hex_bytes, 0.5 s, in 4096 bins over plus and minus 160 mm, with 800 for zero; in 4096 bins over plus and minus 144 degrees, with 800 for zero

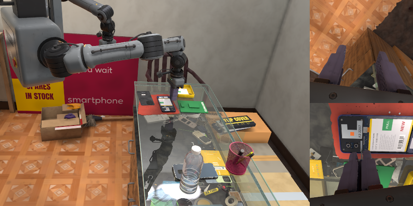R 160 695 1279, 0 100 0, -37 0 93, 9. L -236 662 1649, 0 100 -1, 83 0 56, 50. Base. Camera 1723, 5 50 87, 100 -9 0

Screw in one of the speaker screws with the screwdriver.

86F88E7E58028004D8FFF80080080080080080077A800800800
